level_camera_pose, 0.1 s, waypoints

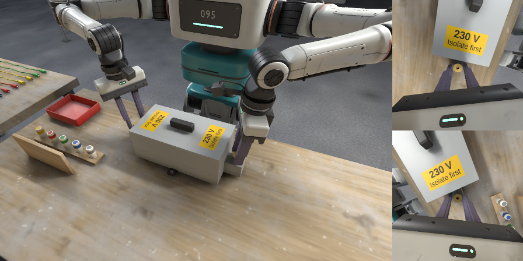R -198 450 522, 10 99 -5, -84 6 -54, 34. L 103 451 385, -10 99 4, 5 -4 100, 34. Base. Camera 521, -1 68 73, 100 2 0
R450612380510599495416506446034 L526613346490599504505496600034 B500500500

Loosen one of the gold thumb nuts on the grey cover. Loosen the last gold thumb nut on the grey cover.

R450609381510599495414506449034 L526609346490599504509496600034
